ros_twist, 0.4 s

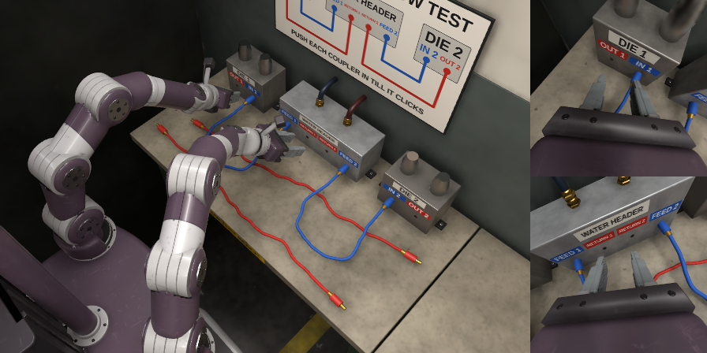R 615 29 94, 77 -19 -60, -25 -97 -2, 44. L 611 299 97, 71 26 -65, 35 -94 1, 44. Base. Camera 41 -517 1117, 36 43 -83, 72 -69 -4

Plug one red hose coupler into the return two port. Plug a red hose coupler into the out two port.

right_twist: {linear: {x: -0.007, y: -0.218, z: 0.002}, angular: {x: 0.00, y: 0.00, z: -0.54}}
right_gripper: {position: 0.044}
left_twist: {linear: {x: -0.015, y: 0.055, z: 0.003}, angular: {x: 0.05, y: -0.07, z: 0.67}}
left_gripper: {position: 0.044}
cmd_vel: {linear: {x: 0.000, y: 0.000}, angular: {z: 0.000}}
